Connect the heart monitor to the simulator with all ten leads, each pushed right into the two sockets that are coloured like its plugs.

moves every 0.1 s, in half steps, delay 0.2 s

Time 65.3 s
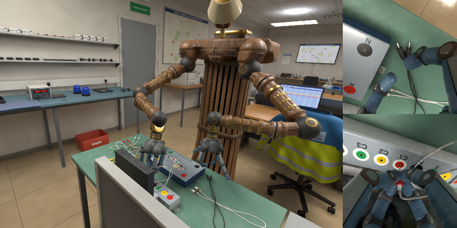C518 R479644441487595472537478410006t500489679i511501680m499515679r485499679e449564558 L561651469500600500588500548024t500522663i644500659m500478663r356500660e661573442

Rt498515491
Rt498515491i485502491r531508479
Rt498515491
Rt498515491m494468477
Rt498515491r531508478
R500500504496500500500t497514491 L501504503498500504500
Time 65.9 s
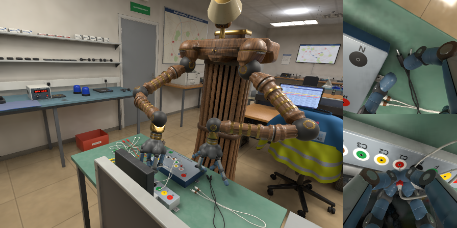C518 R479644441487595472537478410006t500489679i511501680m499515679r485499679e449564558 L561655469500600500588500548024t500522663i644500659m500478663r356500660e661574443

R501506507487498502500t497514491 L503516504494500511500
R501510507486498504500t497514492r531509478 L503524504491502516500
R502508505t497515490i484502490m494466475r533509476 L502530505490502519500
R501506503497500501500t497514492i486502492m494468477r531509478 L503530504491502516500
R502508501t497514492m494468478 L503528504
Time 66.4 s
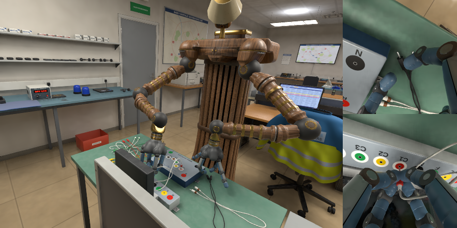C518 R479645442486593465538473412006t500489679i511501680m499515679r485499679e448567562 L561660469490599494588512547024t500522663i644500659m500478663r356500660e668575448

R499510502t497514492m494469478 L499524502
R499512502t497514492i486501492m494468478 L499518502
R500514504t497516490i482501489m494465474r534509474 L499512502t500496501i502500498m500505500r498500498
R501518503t497519488i479501486m494461470r537509471
R499520502t497521487i476501484m494460469r538509471 Lt500496501m500505500
